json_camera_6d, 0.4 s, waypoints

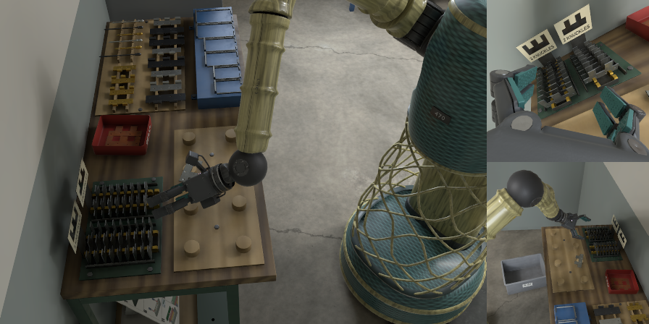R -186 96 1174, -85 37 37, 33 -18 93, 105. Camera 1038, -1 -67 -74
{"arm": {"position": [-0.186, 0.096, 1.174], "rotation": [-0.409, -0.912, -0.030, 0.330, -0.179, 0.927], "gripper": 0.105}}

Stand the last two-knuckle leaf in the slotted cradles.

{"arm": {"position": [-0.167, 0.050, 1.202], "rotation": [-0.035, -0.802, 0.596, 0.646, 0.437, 0.626], "gripper": 0.105}}
